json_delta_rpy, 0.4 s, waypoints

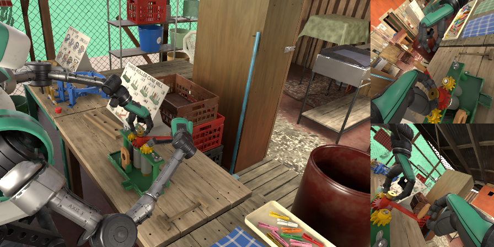R 593 -72 237, 35 53 -77, 43 64 63, 8, tips 15 36 124, 23 58 125, 7 59 125, -10 40 66, -21 39 60. L 515 61 200, -1 0 -100, -84 54 0, 22, tips 15 -30 124, 24 -67 125, 6 -67 125, -10 -40 61, -21 -40 55. Base. Camera -6 -839 840, 56 67 -49, 79 -61 8

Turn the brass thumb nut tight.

{"right": {"position": {"x": -0.3, "y": -0.5, "z": 0.1}, "rotation": {"roll": 0.1, "pitch": 0.0, "yaw": -0.1}, "thumb": {"thumb_x": 0.2, "thumb_y": 0.0, "thumb_z": -0.4}, "index": {"index_x": 0.0, "index_y": -0.8, "index_z": 0.0}, "middle": {"middle_x": 0.0, "middle_y": -0.5, "middle_z": -0.5}, "ring": {"ring_x": -0.1, "ring_y": 0.1, "ring_z": -0.5}, "little": {"little_x": -0.5, "little_y": 0.1, "little_z": -0.7}}, "left": {"position": {"x": 0.1, "y": -0.6, "z": 1.7}, "rotation": {"roll": -0.1, "pitch": -0.6, "yaw": -45.6}, "grip": 0.07, "thumb": {"thumb_x": 1.1, "thumb_y": -15.9, "thumb_z": -4.9}, "index": {"index_x": -1.2, "index_y": 7.4, "index_z": -2.0}, "middle": {"middle_x": 0.0, "middle_y": 8.7, "middle_z": -3.1}, "ring": {"ring_x": 0.0, "ring_y": -0.5, "ring_z": -3.5}, "little": {"little_x": 0.0, "little_y": -0.5, "little_z": -2.3}}}
